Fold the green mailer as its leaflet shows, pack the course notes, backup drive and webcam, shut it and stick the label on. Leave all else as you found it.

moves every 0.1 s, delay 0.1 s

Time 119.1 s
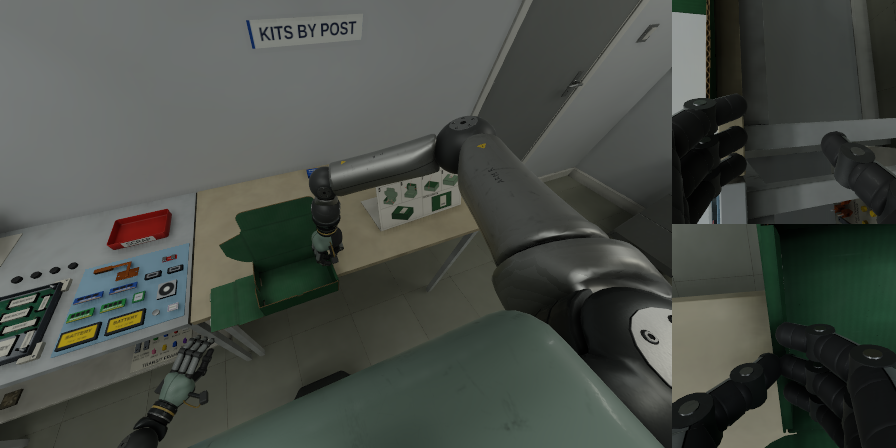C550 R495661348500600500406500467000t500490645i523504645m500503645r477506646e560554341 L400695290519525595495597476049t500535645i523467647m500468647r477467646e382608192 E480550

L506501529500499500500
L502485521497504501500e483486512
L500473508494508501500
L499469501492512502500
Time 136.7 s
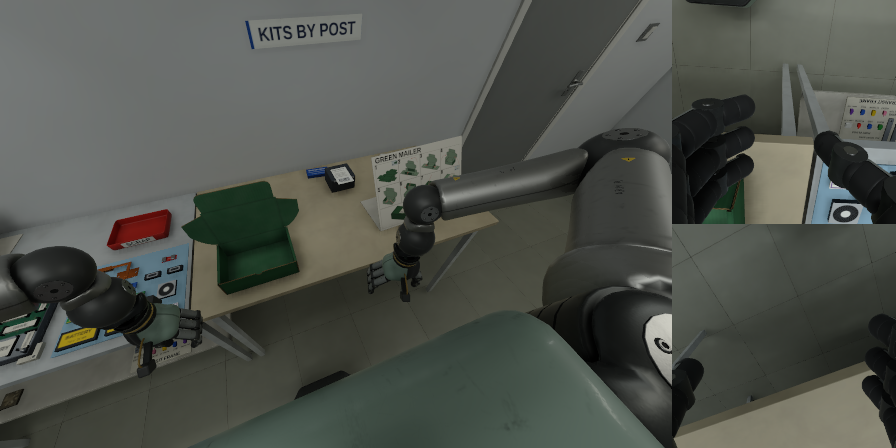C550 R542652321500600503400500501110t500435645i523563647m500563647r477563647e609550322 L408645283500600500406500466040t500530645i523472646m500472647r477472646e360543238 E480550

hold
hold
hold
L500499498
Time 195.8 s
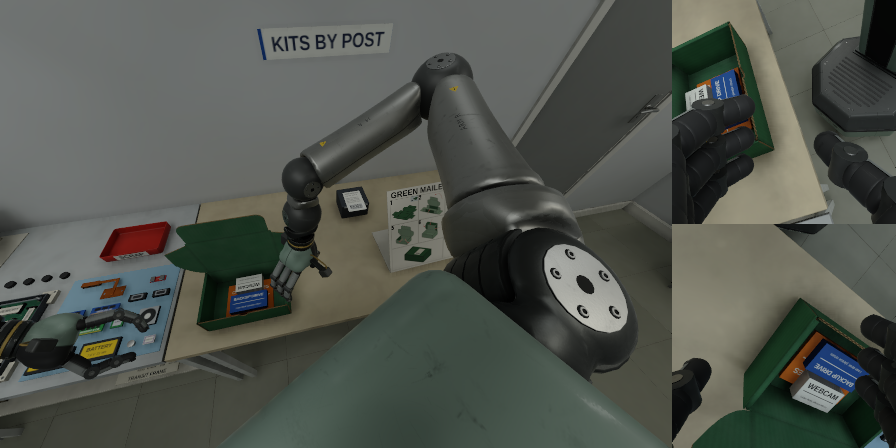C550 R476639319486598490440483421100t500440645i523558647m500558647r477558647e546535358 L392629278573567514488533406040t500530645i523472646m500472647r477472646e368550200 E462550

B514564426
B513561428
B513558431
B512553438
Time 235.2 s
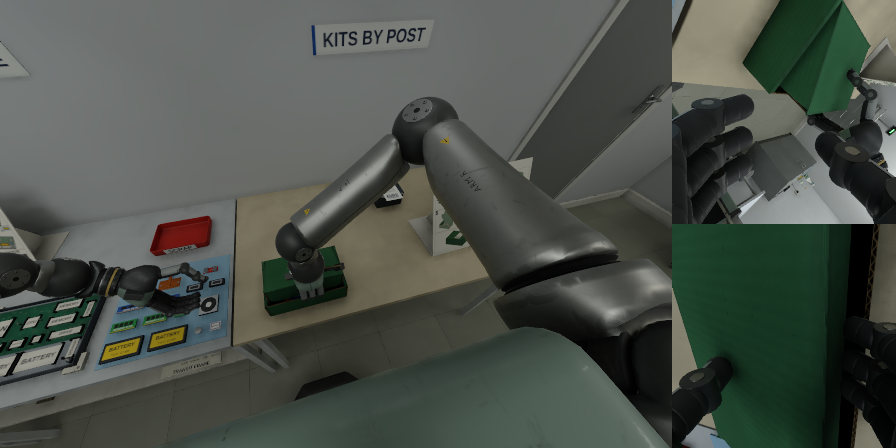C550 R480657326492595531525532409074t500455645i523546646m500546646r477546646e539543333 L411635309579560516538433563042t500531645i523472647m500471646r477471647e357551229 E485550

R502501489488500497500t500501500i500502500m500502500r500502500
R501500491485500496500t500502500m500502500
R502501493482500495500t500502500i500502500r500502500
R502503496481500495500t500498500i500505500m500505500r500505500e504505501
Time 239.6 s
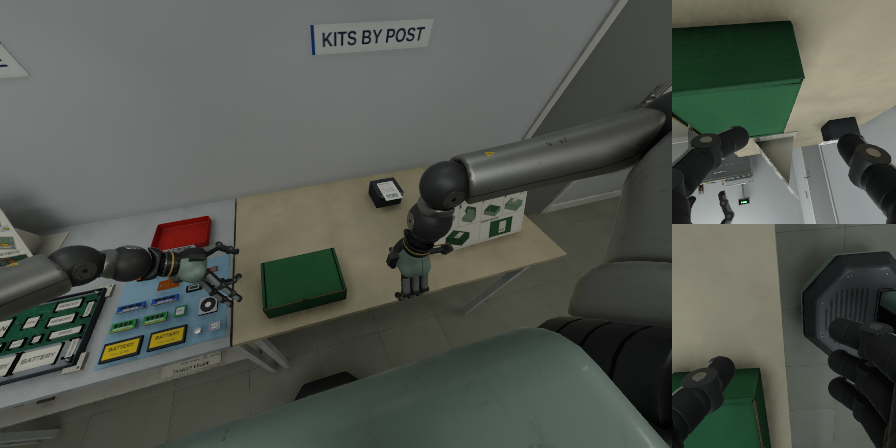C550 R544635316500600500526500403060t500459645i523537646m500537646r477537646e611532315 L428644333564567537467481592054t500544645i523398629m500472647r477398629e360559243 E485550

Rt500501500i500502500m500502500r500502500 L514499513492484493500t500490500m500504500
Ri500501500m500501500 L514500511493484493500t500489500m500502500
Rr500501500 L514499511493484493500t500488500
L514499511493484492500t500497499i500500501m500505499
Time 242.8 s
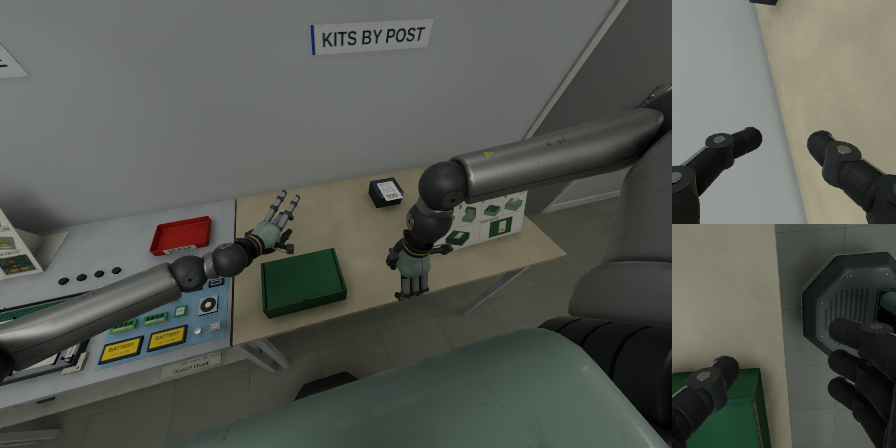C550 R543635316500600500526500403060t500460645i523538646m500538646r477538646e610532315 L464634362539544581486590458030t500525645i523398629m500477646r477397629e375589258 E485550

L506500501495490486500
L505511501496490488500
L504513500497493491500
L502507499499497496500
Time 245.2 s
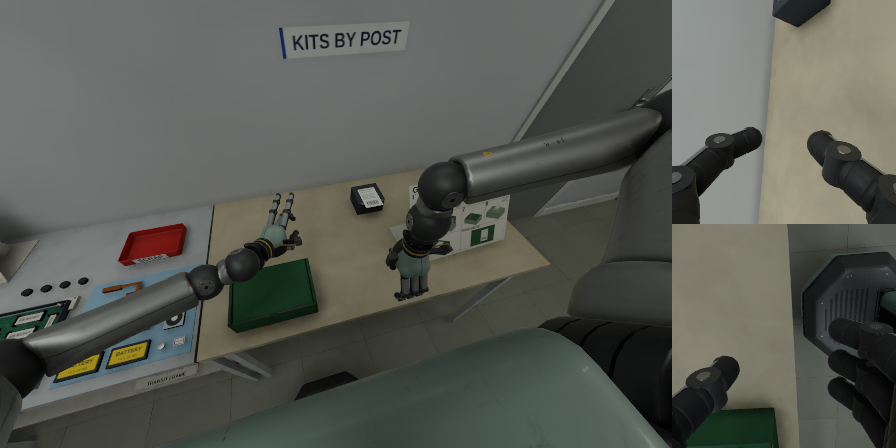C550 R543635316500600500526500403060t500460645i523538646m500538646r477538646e610532316 L466637363535542584513587452030t500525645i523398629m500477646r477397629e379595259 E485550

B511434500
B512431500
B512431500
B512433500
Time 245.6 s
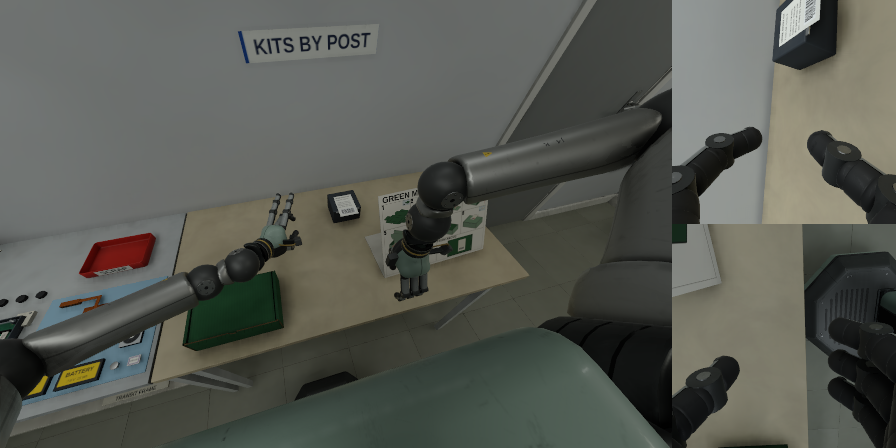C550 R543635316500600500526500403060t500460645i523538646m500538646r477538646e613532317 L466637363535542584512587452030t500525645i523398629m500477646r477397629e382595260 E485550

B511436499
B511440499
B510445500
B508451500
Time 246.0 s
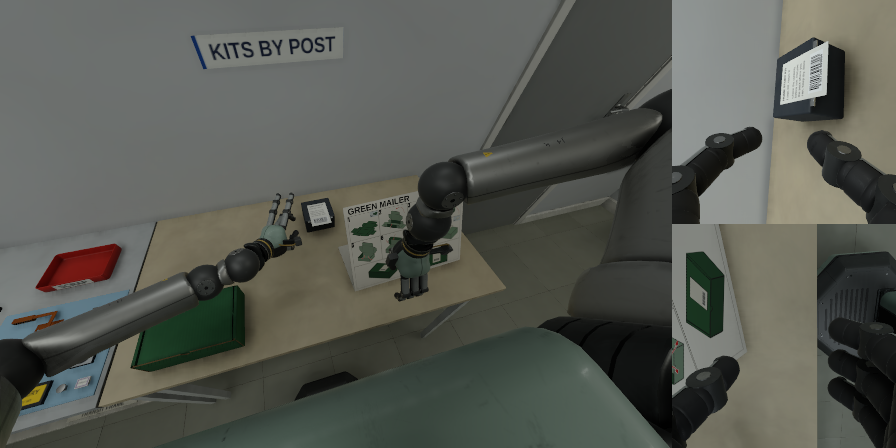C550 R543635315500600499526500403060t500460645i523538646m500538646r477538646e609532315 L466637363534542584512587452030t500525645i523398629m500477646r477397629e378595258 E485550

B507458500
B506466500
B505473500
B503482500
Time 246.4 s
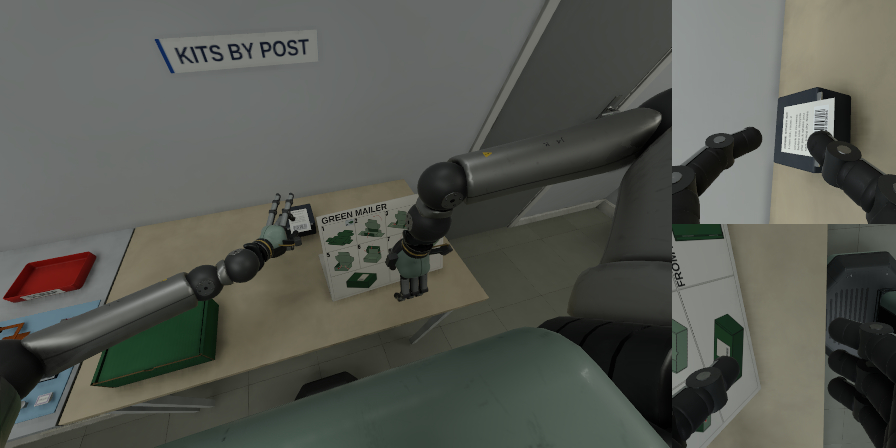C550 R543635315500600499526500403060t500460645i523538646m500538646r477538646e610532315 L466637363534542584512587452030t500525645i523398629m500477646r477397629e378595258 E485550

B501492500
hold
hold
hold
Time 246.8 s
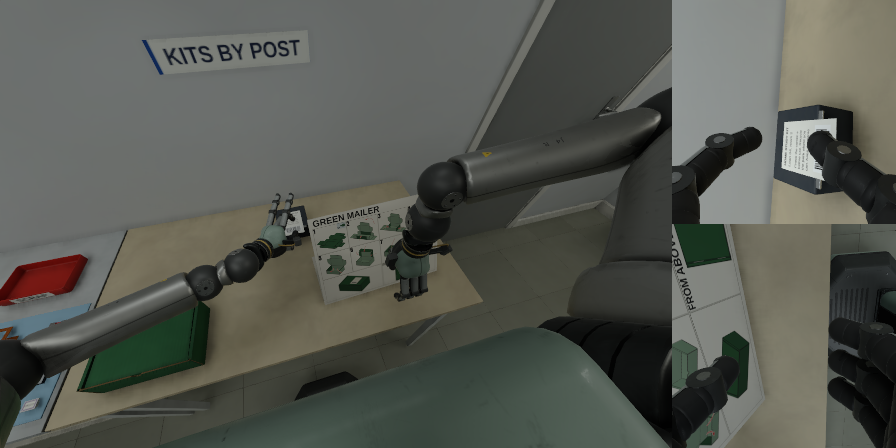C550 R543635315500600499526500403060t500460645i523538646m500538646r477538646e609532315 L466637363534542584512587452030t500525645i523398629m500477646r477397629e378595257 E485550

hold
hold
L501513502507500502500
L499527504514500503500
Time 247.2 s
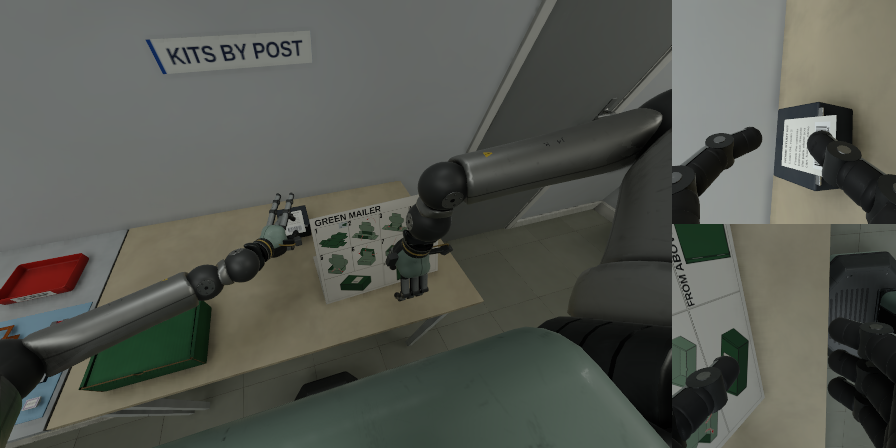C550 R543635316500600500526500403060t500460645i523538646m500538646r477538646e610532315 L466637364534541585512587453030t500525645i523398629m500477646r477397629e379596258 E485550

L497534504516500504500
L497533505517499504500
L498533505517499504500
L498532507517499504500e531526503
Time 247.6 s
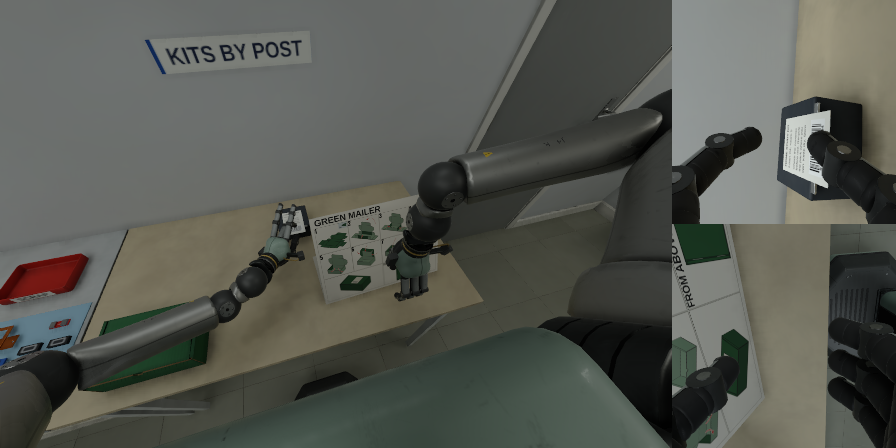C550 R543635316500600500526500403060t500460645i523538646m500538646r477538646e610532315 L465653367532519593506597478030t500525645i523398629m500477646r477397629e389609256 E485550

L496531514517499505500e537525509
L494528520516499504500e543523511
L494517519510500502500
L495505515
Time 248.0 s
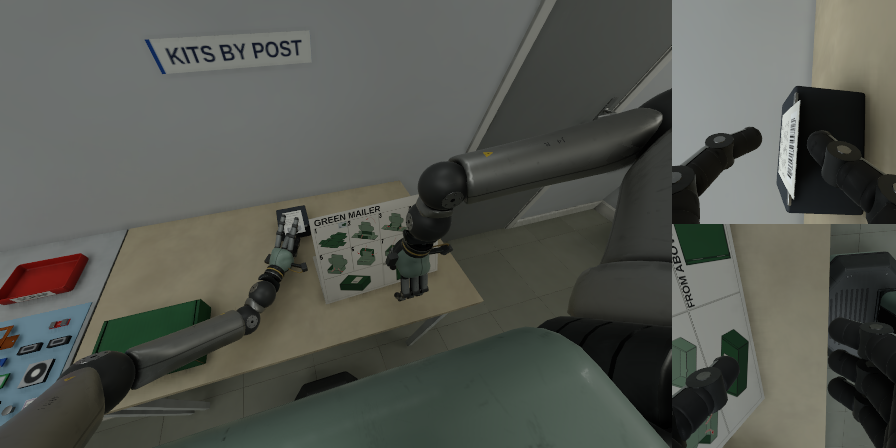C550 R543635316500600500526500403060t500460645i523538646m500538646r477538646e609532315 L463664374532500595500600500030t500525645i523398629m500477646r477397629e404618259 E485550

L495500513
L495500511
L497500506
hold
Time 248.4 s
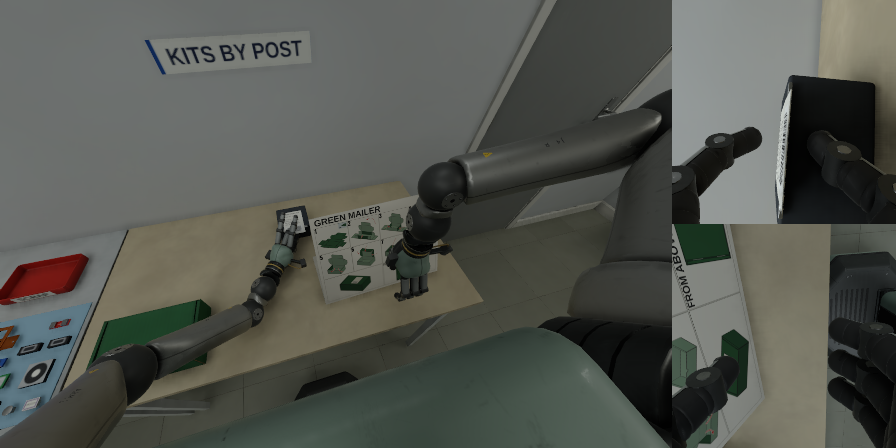C550 R543635316500600500526500403060t500460645i523538646m500538646r477538646e610532315 L462664379532500595500600500030t500525645i523398629m500477646r477397629e407618261 E485550

hold
L499498499
Lt500499500m500501500
Lt500495500m500505500
hold
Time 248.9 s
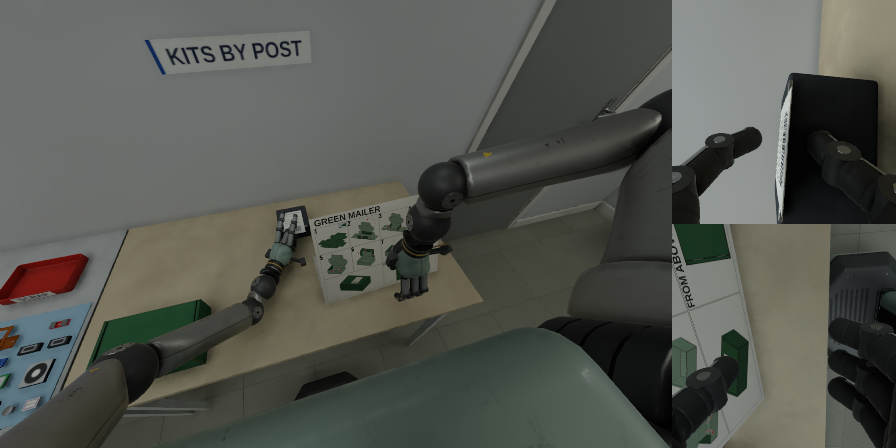C550 R543635316500600500526500403060t500460645i523538646m500538646r477538646e610532315 L462664379532500595500600500028t500524645i523398629m500478646r477397629e407617261 E485550

Lt500495500m500505500
Lt500495500m500505500
Lt500495500m500505500
Lt500495500m500505500
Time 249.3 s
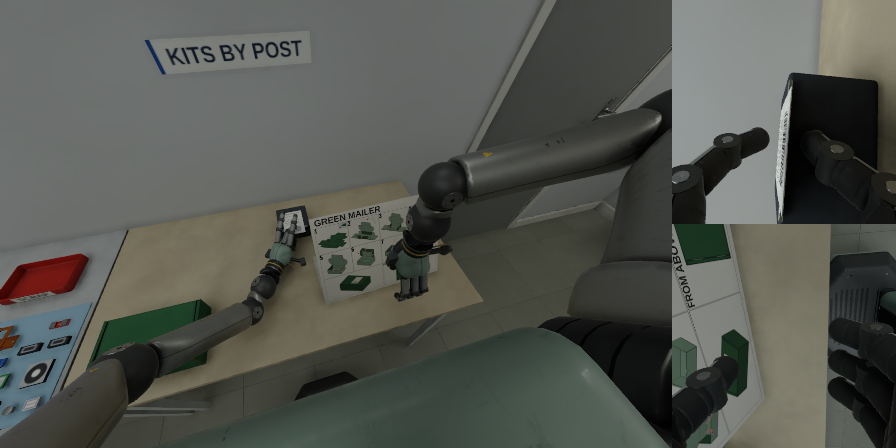C550 R543635316500600500526500403060t500460645i523538646m500538646r477538646e610532315 L461664379532500595500600500017t500519645i523398629m500484647r477397629e407617261 E485550

Lt500495500m500505500
Lt500495500m500505500
Lt500495500m500505500
Lt500495500m500505500
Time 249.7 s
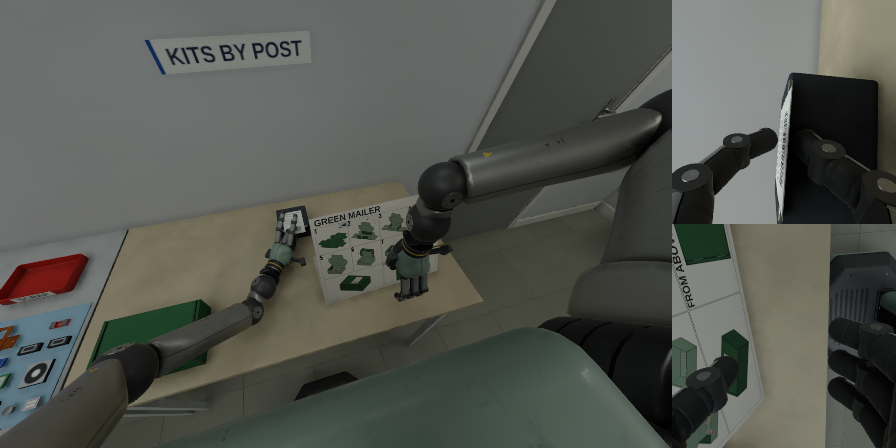C550 R543635316500600500526500403060t500460645i523538646m500538646r477538646e610532315 L461664379532500595500600500006t500514645i523398629m500489647r477397629e407617261 E485550

Lt500495500m500505500
Lt500495500m500505500
Lt500495500m500503500
Lt500497498i500501501m500507496r500502501
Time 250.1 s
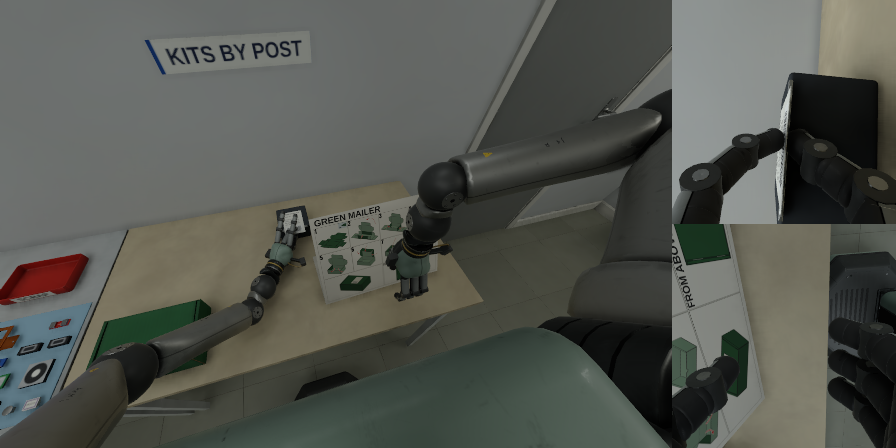C550 R543635316500600500526500403060t500460645i523538646m500538646r477538646e610532315 L461664379532500595500600500000t500509645i523398629m500493647r477397629e406617261 E485550

Lt500492496i500505504m500515492r500506505
Lt500489494i500506505m500520489r500506505
Li500506505m500518490r500506505
Lt500488494i500506505m500519490r500506505
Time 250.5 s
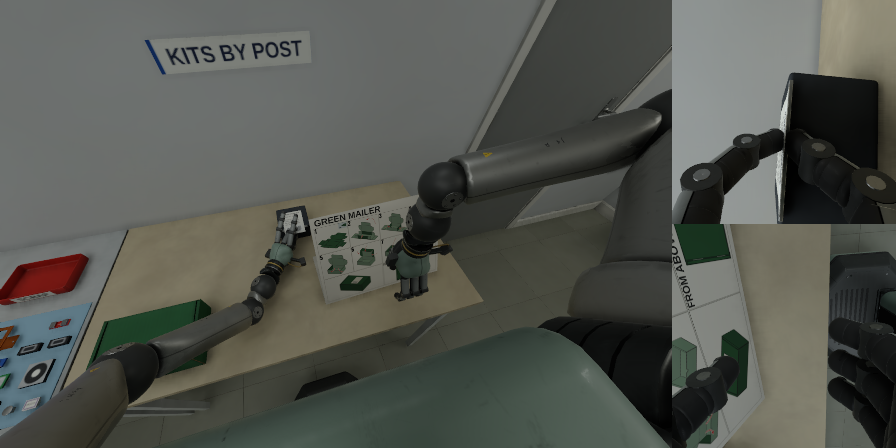C550 R543635316500600500526500403060t500460645i523538646m500538646r477538646e610532315 L461664379532500595500600500000t500508645i523402633m500494646r477402633e407617261 E485550

Li500506505r500507505
Li500507505r500507504
Li500506504m500518491r500507504
Lr500507504
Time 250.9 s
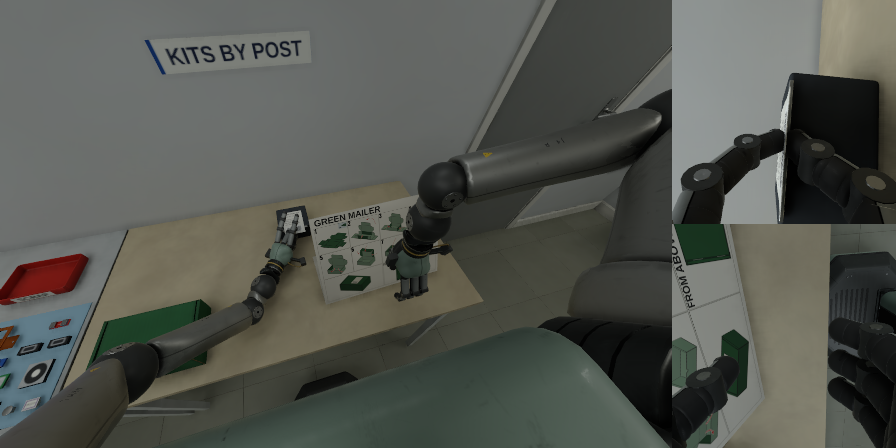C550 R543635316500600500526500403060t500460645i523538646m500538646r477538646e610532315 L462664379532500595500600500000t500508644i523409639m500495646r477411639e407617261 E485550

Li500504502r500507504
L499500499i500504502r500507504
Li500504502r500507503
Li500505502
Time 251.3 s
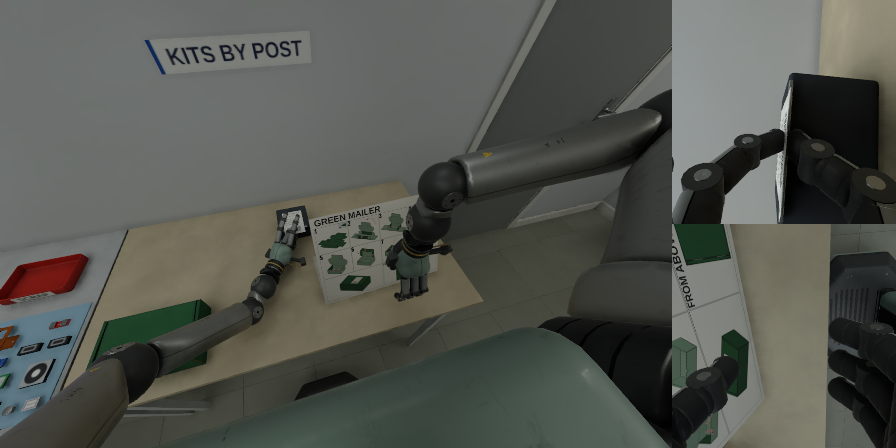C550 R543635316500600500526500403060t500460645i523538646m500538646r477538646e610532315 L462664379532500595500600500000t500508644i523415642m500495646r477418643e407618262 E485550

hold
Li500505502r500501501
L500496497
L502480490
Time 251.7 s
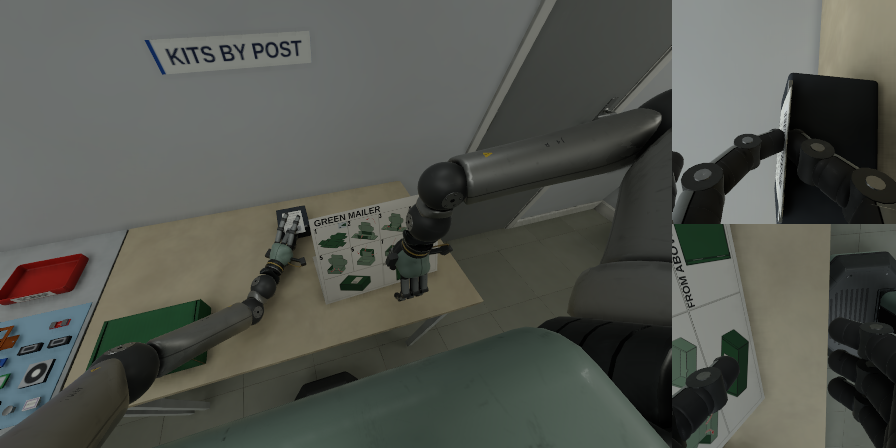C550 R543635316500600500526500403060t500460645i523538646m500538646r477538646e609532315 L461664379532500595500600500000t500508644i523420644m500495646r477422645e406617261 E485550

L504463482498500500500
L504451480497500499500e463479494
L504451480497500499500e466477495
L505453480497501499500e472480494
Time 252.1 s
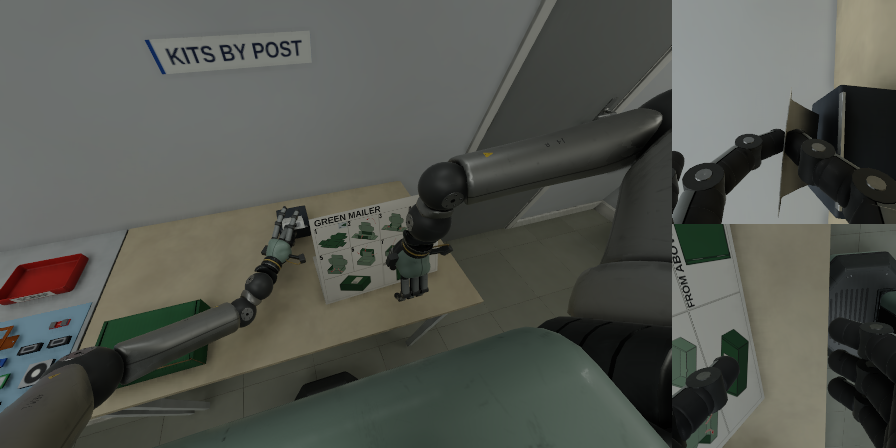C550 R543635316500600500526500403060t500460645i523538646m500538646r477538646e610532315 L464644371531505595501600495000t500508644i523421644m500496646r477422645e392610259 E485550

L506455478e476483492
L507457474e480486491
L507462473500500500500
L504476482
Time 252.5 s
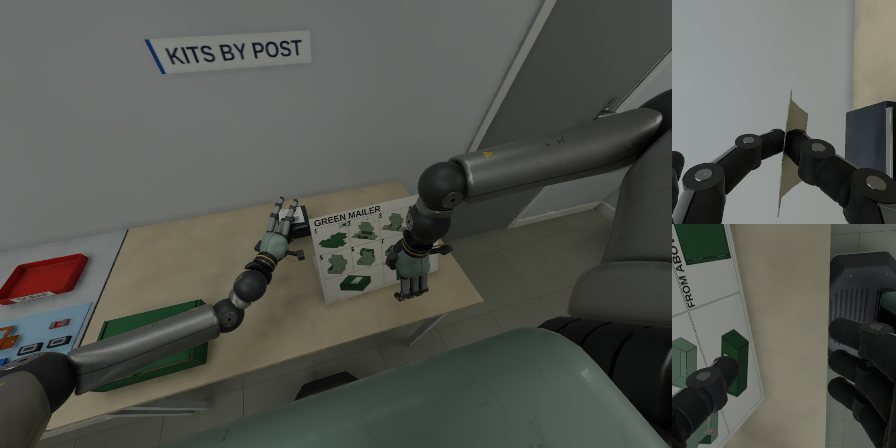C550 R543635316500600499526500403060t500460645i523538646m500538646r477538646e610532315 L467627360531506595501600493000t500508644i523421644m500496646r477422645e383603254 E485550

hold
hold
hold
hold
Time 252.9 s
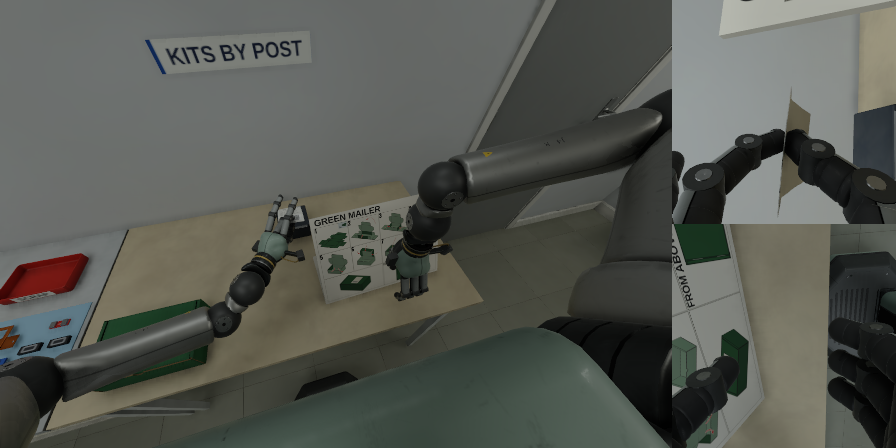C550 R543635316500600499526500403060t500460645i523538646m500538646r477538646e610532315 L467626360531506595501600493000t500508644i523421644m500496646r477422645e382603254 E485550

hold
L500499497
hold
hold
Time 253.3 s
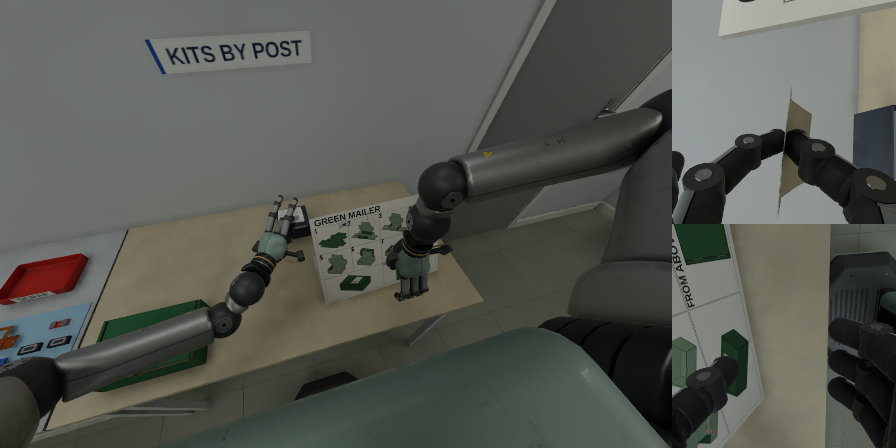C550 R543635316500600500526500403060t500460645i523538646m500538646r477538646e610532315 L467626360531506595501600493000t500508644i523421644m500496646r477422645e382603253 E485550

hold
B499502500
B498509500
B496518500
B493527500
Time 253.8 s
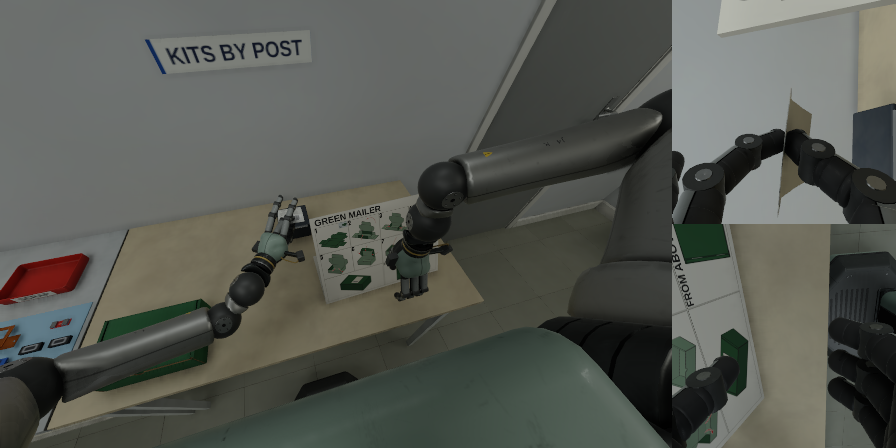C550 R543636315500600499526499403060t500460645i523538646m500538646r477538646e607532314 L466626359531506595501600493000t500508644i523421644m500496646r477422645e380603252 E485550

B490536500
B489543501
B488550501
B486556500
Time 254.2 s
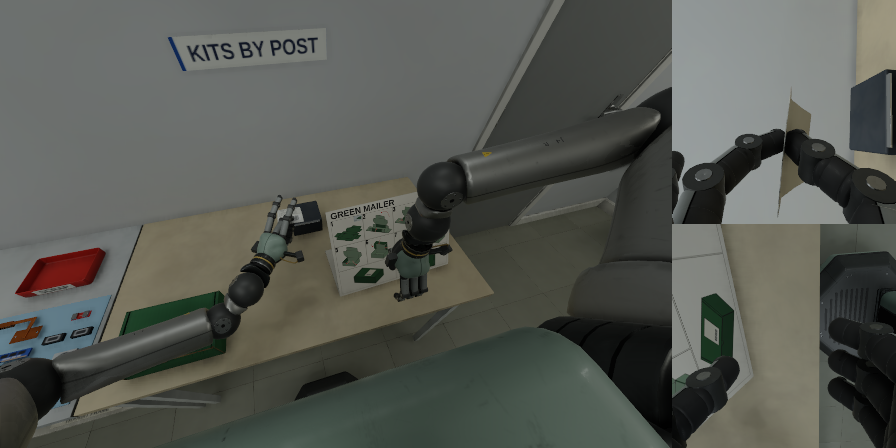C550 R543635315500600500526500403060t500460645i523538646m500538646r477538646e609532315 L466626359531506595501600493000t500508644i523421644m500496646r477422645e381603253 E485550

B484560500
Lt500488494i500501501m500516492 B484563500
B483565500
B483567500
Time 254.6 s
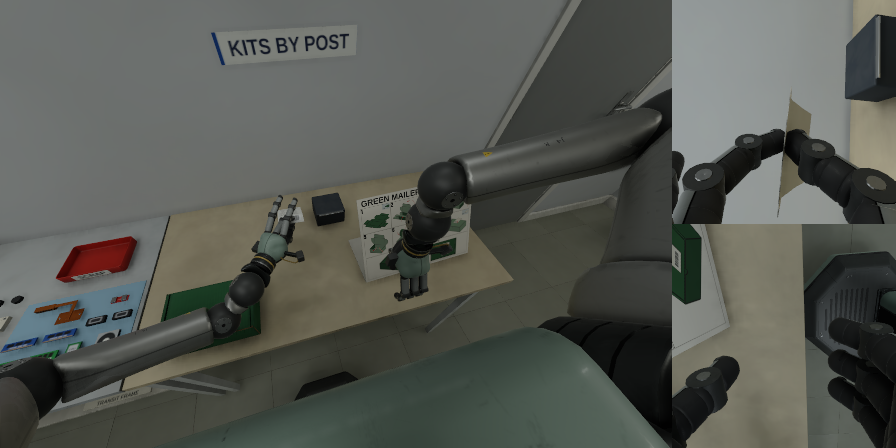C550 R543635316500600500526500403060t500460645i523538646m500538646r477538646e606532313 L466626360531506595501600493000t500508644i523421645m500495646r477422645e379603252 E485550

B482567501
B483564501
B484562501
B486558500
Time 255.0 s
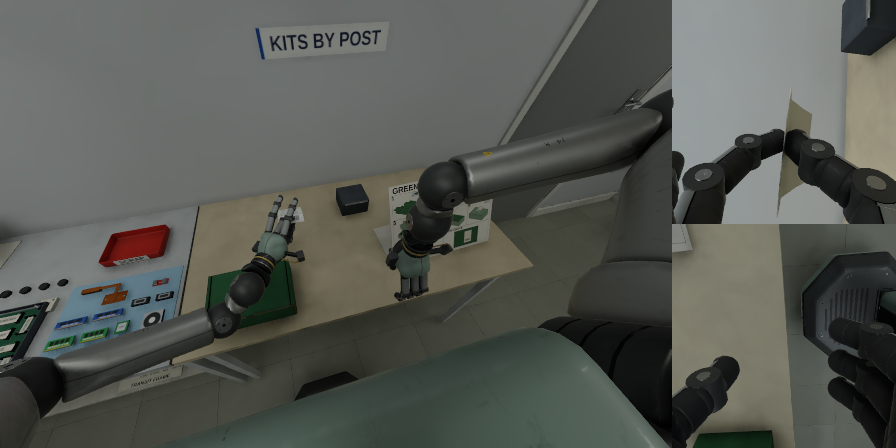C550 R543635316500600500526500403060t500460645i523538646m500538646r477538646e610532315 L467626360531506595502600493000t500508644i523422645m500495646r477422645e383603254 E485550

B487552500
B488545500
B490538500
B492530500
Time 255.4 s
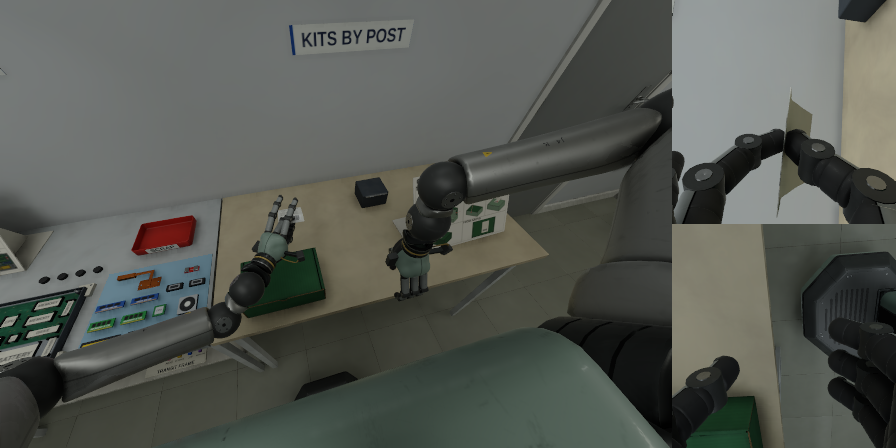C550 R543635316500600500526500403060t500460645i523538646m500538646r477538646e609532314 L467626360531506595502600493000t500508644i523422645m500495646r477422645e381603253 E485550

B495521500
B497513501
hold
hold
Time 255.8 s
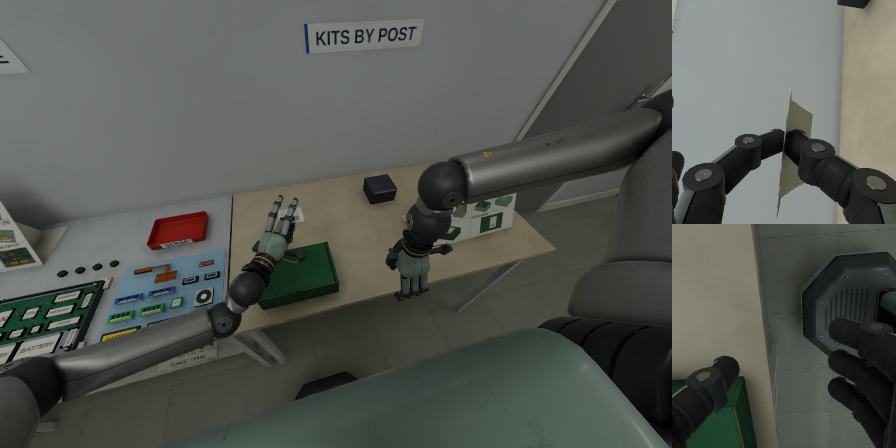C550 R544635316500600500526500403060t500460645i523538646m500538646r477538646e611532316 L467626360531506595502600493000t500508644i523422645m500495646r477422645e383603254 E485550

hold
hold
hold
hold
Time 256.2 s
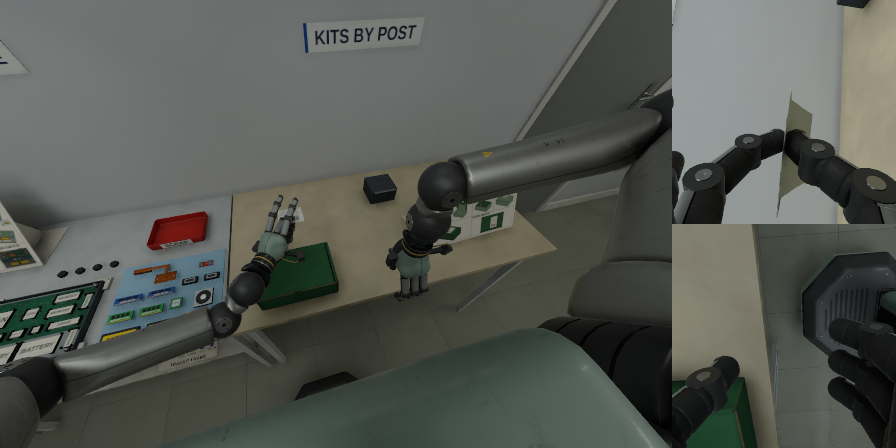C550 R543635316500600499526499403060t500460645i523538646m500538646r477538646e609532315 L466626359531506595501600493000t500508644i523422645m500495646r477422645e382603253 E485550

hold
hold
hold
R488503515499500500500 L504506482499500500500
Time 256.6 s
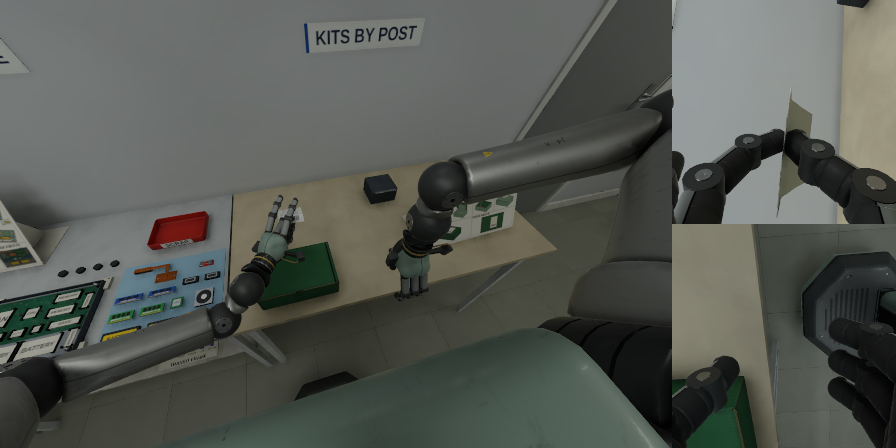C550 R543635316500600500526500403060t500460645i523538646m500538646r477538646e610532315 L467626360531506595502600493000t500508644i523422645m500495646r477422645e382603253 E485550

R475506532497500499500 L508514464498500499500
R468508539496500498500 L509518457497500499500
R468508538497500499500e460500522 L508517459497501499500e501509483
R470508538497501500500e461501519 L510517458497501499500e501509483
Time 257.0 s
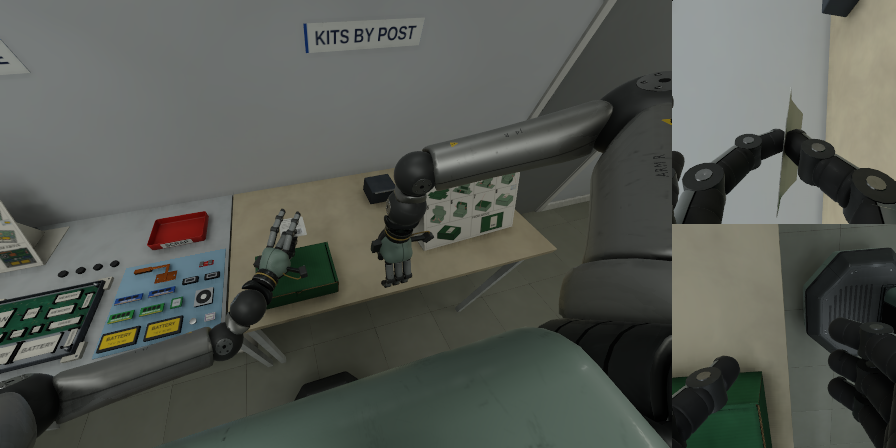C550 R531639331502600494526494404060t500460645i523538646m500538646r477538646e595532325 L471634343532510594502599489000t500508644i523422645m500495646r477422645e383608245 E485550

R471508538497501499500 L510515460497500499500e503510483
R471507538497500499500 L507509475
R471507538497500499500
R470508539497500499500 L501500499
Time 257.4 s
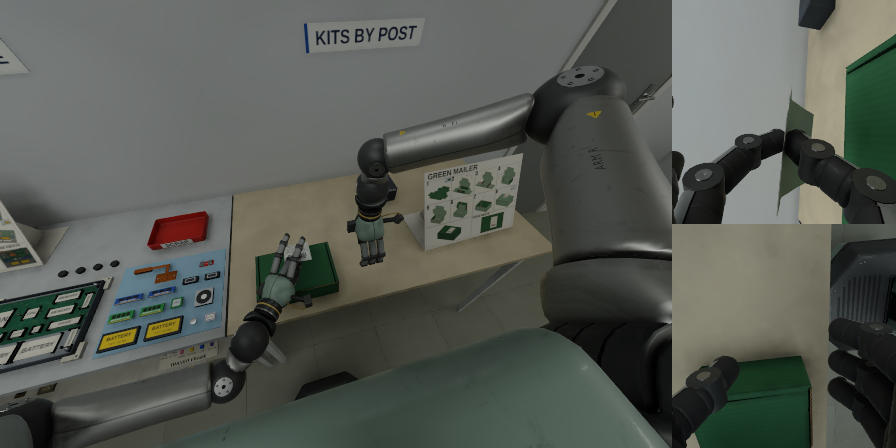C550 R520642346503599489525489404060t500460645i523538646m500538646r477538646e576535332 L473638333532512594503599486000t500508644i523422645m500495646r477422645e383611241 E485550

R471508539497500500500
R471508539497501500500 L500499499
R473507536498501499500
R483504522
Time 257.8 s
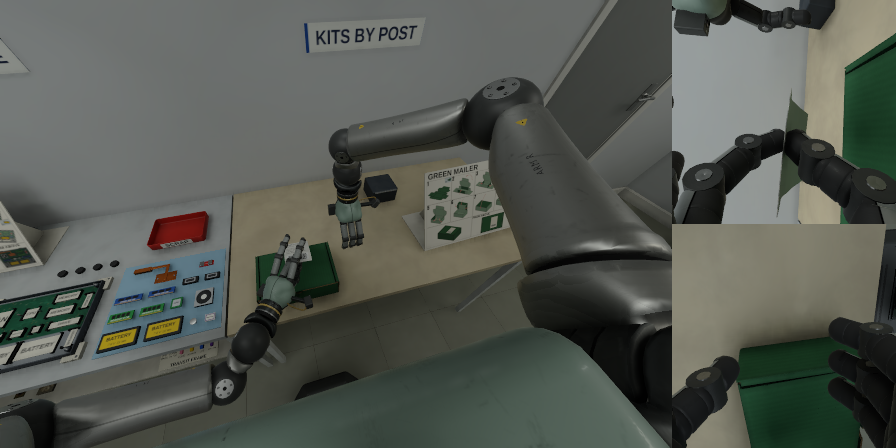C550 R506647364504598483524482405060t500460645i523538646m500538646r477538646e555540335 L473638333532512594503599486000t500508644i523422645m500495646r477422645e383611240 E485550

R495500507
hold
hold
hold
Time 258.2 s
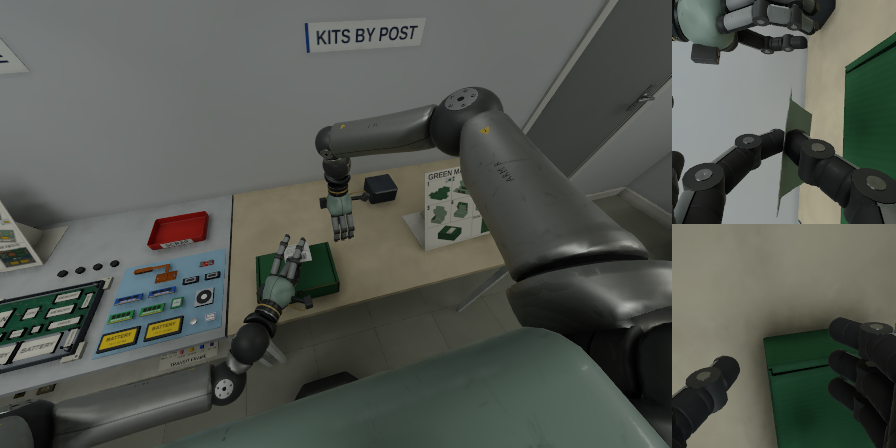C550 R504647366504598483524483405060t500460645i523538646m500538646r477538646e553541335 L473638333532512594503599487000t500508644i523422645m500495646r477422645e384611240 E485550

hold
L500500500
L501500500
hold
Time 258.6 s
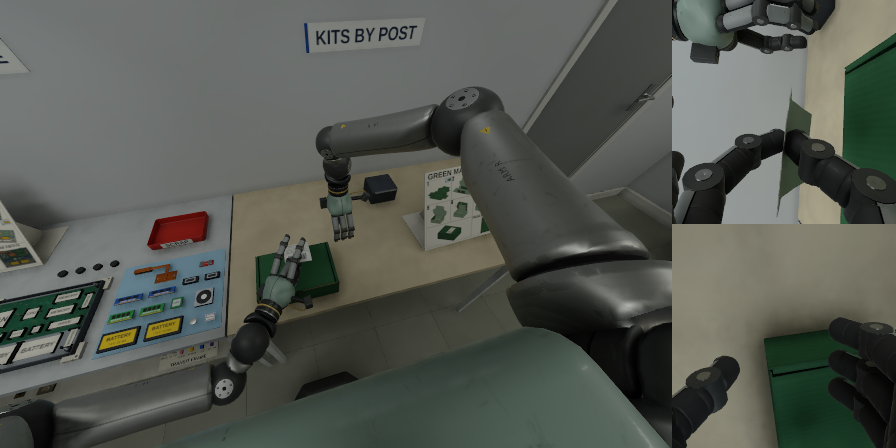C550 R504647366504599483524483404060t500460645i523538646m500538646r477538646e553541335 L473638333532512594503599486000t500508644i523422645m500495646r477422645e384611240 E485550

hold
hold
R481503496 L499516501496500499500
R461507493 L498531501493500498500
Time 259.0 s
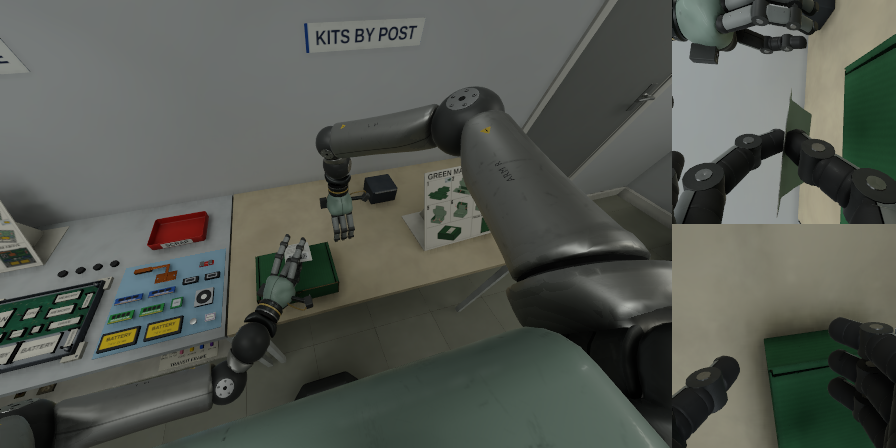C550 R498648365504598483524483405060t500460645i523538646m500538646r477538646e550542335 L473643333532515593504598483000t500508644i523422645m500495646r477422645e383611240 E485550

R451509491 L497528499493500498500
R451508491 L498516497494500498500
R454508491 L501510494492500498500
R457511491 L503508492489501498500
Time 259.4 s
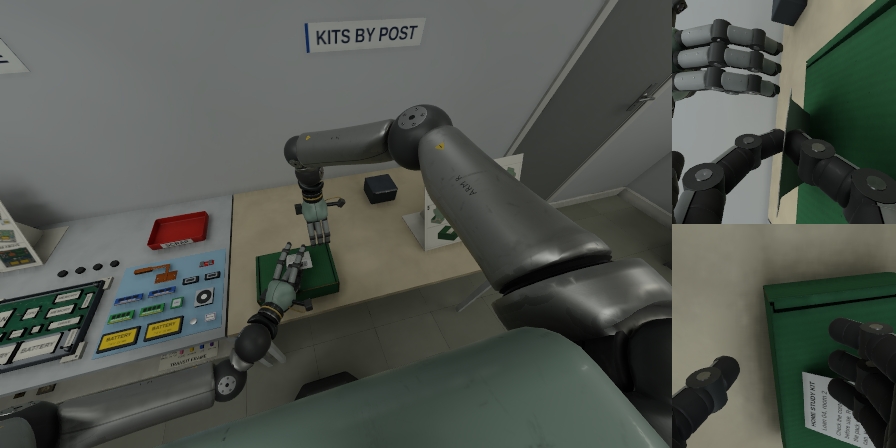C550 R478652362505598483524482405060t500460645i523538646m500538646r477538646e531548331 L473651332533525591508595471000t500508644i523422645m500495646r477422645e384611239 E485550

R462520491 L503507492487501497500e491489505
R469527492 L502508494487500497500e492489507
R482521495 L502505498491500498500
R495511497
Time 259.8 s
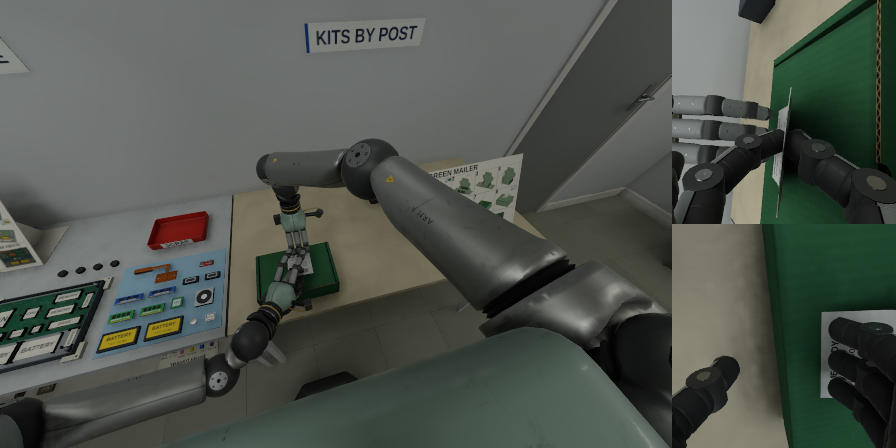C550 R467661359505598483524482405060t500460645i523538646m500538646r477538646e515558324 L474654330534537586511590457000t500508644i523422645m500495646r477422645e382608241 E485550

R503506499 L501499501499500500500
R504506499 L502499500499500500500
hold
R503505499 L501500499
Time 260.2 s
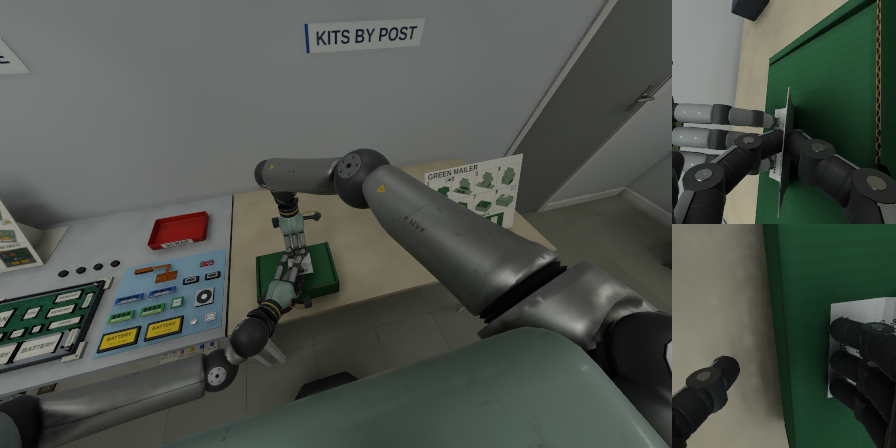C550 R467662360504598482524482405061t500460645i523538646m500539646r477539646e513559324 L473654331534538586511589456000t500508644i523422645m500495646r477422645e381607242 E485550

hold
R503505499i500500501m500499501r500498501
hold
L501499500
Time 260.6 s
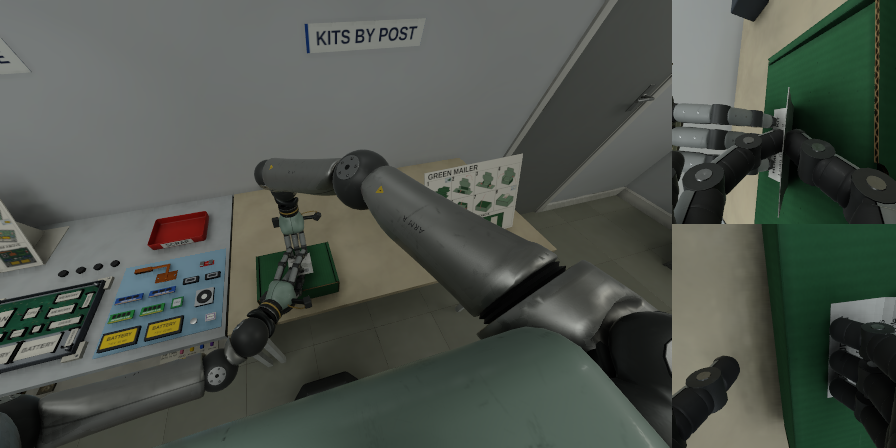C550 R467662360504598482524481405061t500460645i523538646m500538646r477539646e513560323 L473654331535538586511589456000t500508644i523422645m500495646r477422645e381607242 E485550

L502499500
hold
L502499500
hold
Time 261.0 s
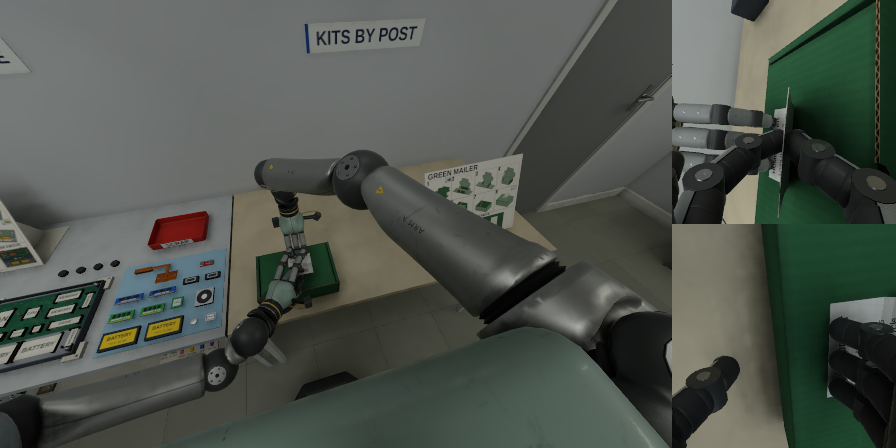C550 R467662360504598482524481405060t500460645i523538646m500538647r477539647e513560323 L473654331534538586511589456000t500508644i523422645m500495646r477422645e381607242 E485550

hold
L502498501t500494497m500508496
L502497502t500500501m500501500
Rr500498501 L501496503t500501500m500499500
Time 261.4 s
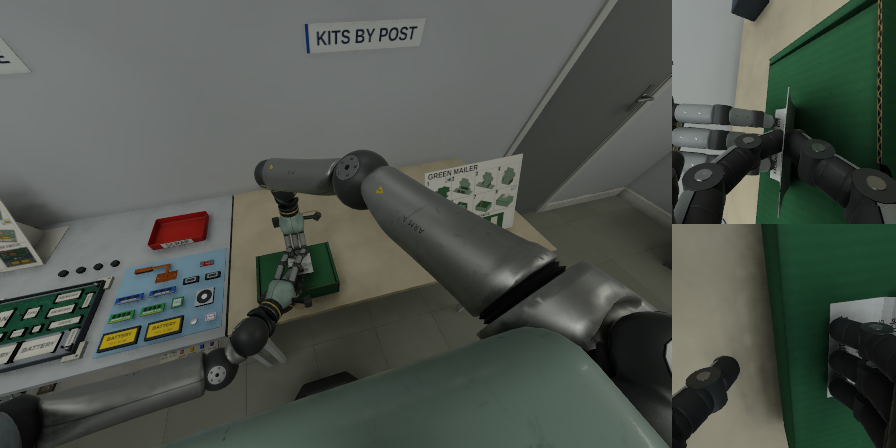C550 R467662360504598482524481405061t500460645i523538646m500538647r477539647e513560323 L473654332535538586511589456000t500508644i523422645m500495646r477422645e381607242 E485550

Ri500501501 L501496503t500501500
Rr500497500 L500497503t500501499m500499499
R502504499 L500497503t500502500
R502498499500500500500 L500497503t500506500i500498499m500495500r500498499
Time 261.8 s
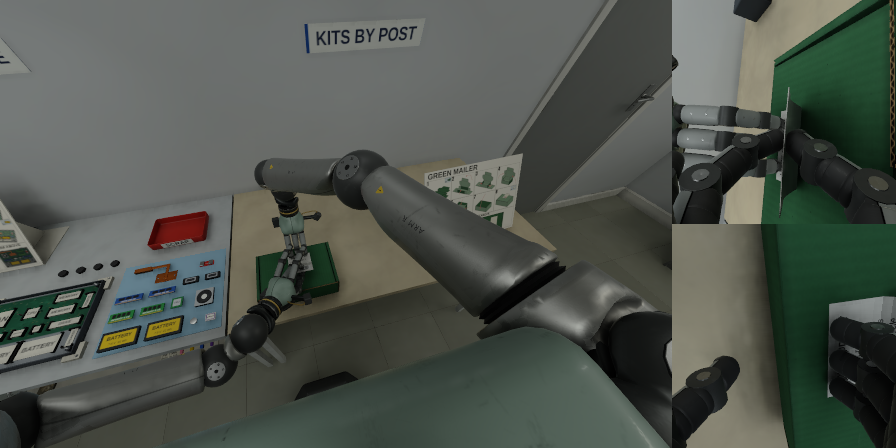C550 R467662360504598482524481405061t500460645i523538647m500538647r477539647e513559323 L473653333535538586511589456000t500510644i523422645m500493646r477422645e381606243 E485550

R502492500498500499500r500497500 L500497502t500511500i500487493m500490500r500487493
R502487499r500499500e497492499 Lt500516500i500485491m500487500r500484491
R503487495501500500500i500499500r500501500e509486507 L501498499t500517500i500485491m500489500r500484490
R506492489503500501500i500499499 Lt500515500i500488491r500487491
